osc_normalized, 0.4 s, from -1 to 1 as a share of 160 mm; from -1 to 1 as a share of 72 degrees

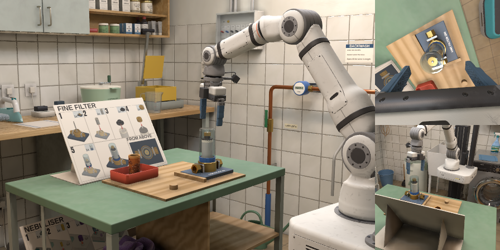R 682 0 216, 9 -1 -100, -97 20 -9, 110. Camera -574 1091 441, 78 -61 -15, -62 -79 0

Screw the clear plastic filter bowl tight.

[-0.290, 0.000, 0.220, -0.118, -0.145, 0.539, -1.00]
